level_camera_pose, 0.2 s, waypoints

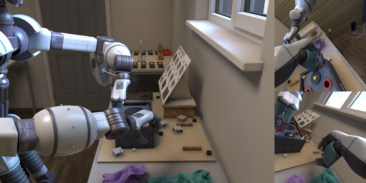R 35 553 924, 32 89 34, 60 -46 65, 40, tips 21 27 153, 33 88 155, 9 88 155. L -103 556 1112, 0 100 1, 3 -1 100, 2, tips 22 -45 153, 34 -67 154, 8 -69 154. Base. Camera 1588, -1 37 93, 100 3 0
R509638481532589534560454565040t500500500i500500500m500500500 L474639528500600501503499600002t500500500i500500500m500500500 B500500500

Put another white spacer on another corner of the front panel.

Rt500499500 L475640528500600500503500600000t500491497i499505498m500506497
